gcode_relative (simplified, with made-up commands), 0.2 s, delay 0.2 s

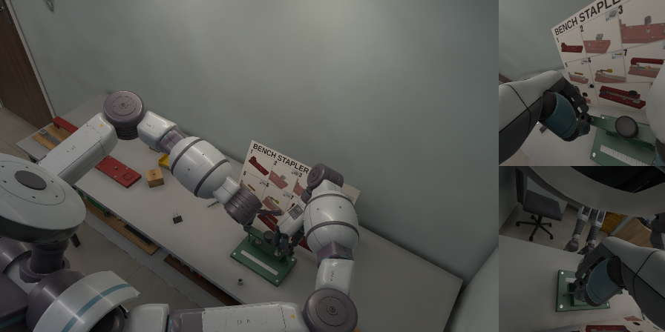R 670 -331 132, -2 0 -100, -91 42 2, 18, tips 21 38 153, 34 76 155, 9 76 155. L 663 -164 135, 0 1 -100, -77 -64 -1, 18, tips 21 -38 153, 34 -77 154, 9 -76 155. Base. Camera -37 -653 1250, 58 40 -71, 58 -82 1

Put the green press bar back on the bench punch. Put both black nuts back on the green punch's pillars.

T1 G91 G1 X0.0 Y0.0 Z0.0 A0.0 B0.0 C0.0 S3.3
T2 G91 G1 X0.0 Y0.0 Z0.0 A0.0 B0.0 C0.0 S3.5
